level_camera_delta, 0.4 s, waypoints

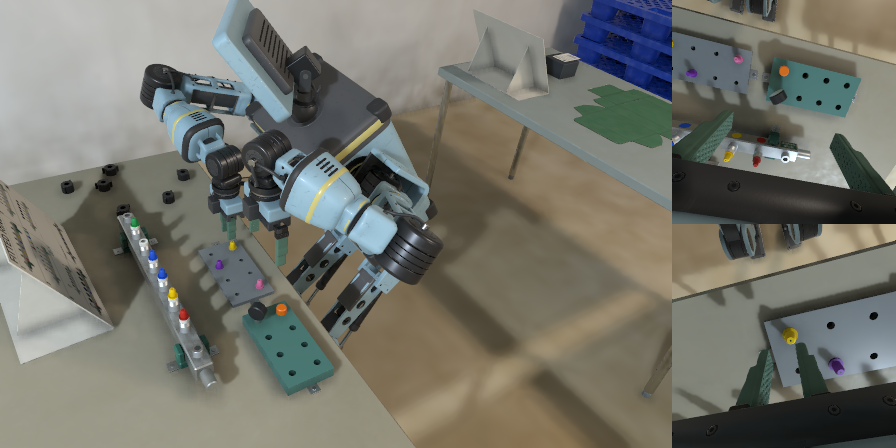R -207 930 1172, 1 100 1, 52 0 -85, 27. L -83 737 899, 0 100 0, 52 -1 -85, 110. Base. Camera 994, 5 60 80, 100 -8 0

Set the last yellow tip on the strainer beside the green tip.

R508506494499499500500 L500500501 B500500500
